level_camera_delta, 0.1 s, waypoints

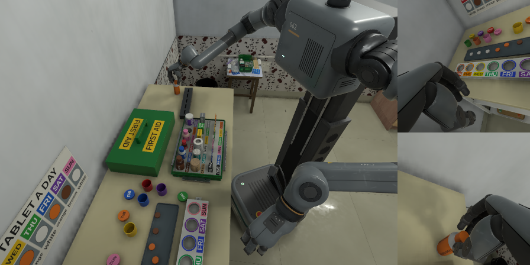R -154 741 1121, 0 100 0, -82 0 57, 23, tips 17 26 124, 25 66 125, 6 67 125, -13 40 67. L 142 639 204, 0 100 0, 80 0 60, 29, tips 17 -24 124, 26 -70 125, 6 -69 125, -13 -40 66. Base. Camera 833, -2 73 69, 100 2 0

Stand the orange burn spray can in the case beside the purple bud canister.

R500499500500499500478t500506500i499492500m500494500r500500500 L500500500500500500499t500501500i500500500r500500500 B500500500
